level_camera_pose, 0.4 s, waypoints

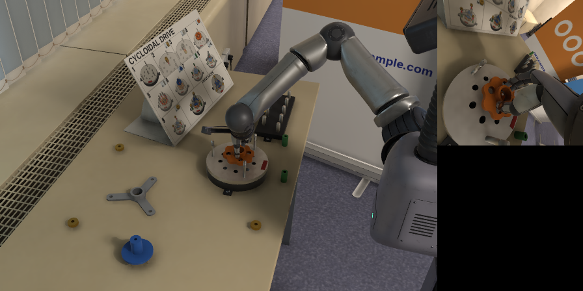R 54 826 1050, -1 100 1, 21 -1 98, 33, tips 13 17 104, 20 62 105, 5 62 105, -8 36 47. Base. Camera 903, 0 61 79, 100 0 0
R514706513499600501521499598033t500500500i500500500m500500500r500500500 B500500500

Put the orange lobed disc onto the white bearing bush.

R514706512499600501521499598018t501511498i499494499m500495498r500499501 B500501499
